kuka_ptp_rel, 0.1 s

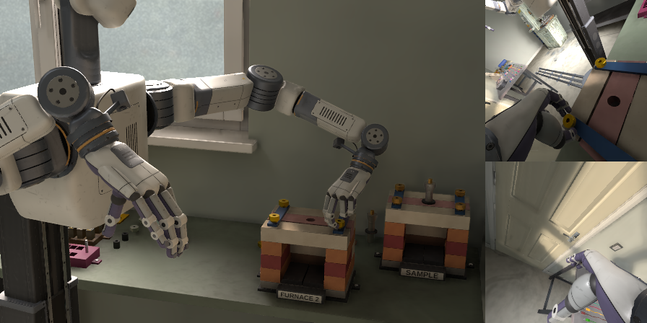R joints 108 89 -73 125 -92 88 -145, 420 -380 491, 0 0 -100, 100 0 0, 96, tips 15 -12 123, 21 106 124, 4 106 125, -13 107 122, -28 104 102. L joints 92 68 -114 69 132 -87 -121, 460 467 209, 0 0 -100, 39 92 0, 30, tips 16 -24 124, 24 -69 125, 7 -68 125, -10 -41 61, -22 -41 54. Torso joints 819. Base. Camera 929 -1181 896, -39 87 -30, 91 41 0

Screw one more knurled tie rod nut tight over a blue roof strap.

R: PTP_REL {A1 0.02, A2 -0.04, A3 0.02, A4 0.02, A5 0.00, A6 0.05, A7 0.05}
L: PTP_REL {A1 -0.24, A2 4.00, A3 0.88, A4 4.13, A5 0.00, A6 7.02, A7 8.79}
L: GRIP(29.9)
L: SET_ring({ring_x 0.0, ring_y -0.5, ring_z 2.2})
L: SET_little({little_x 0.0, little_y -1.1, little_z 1.3})
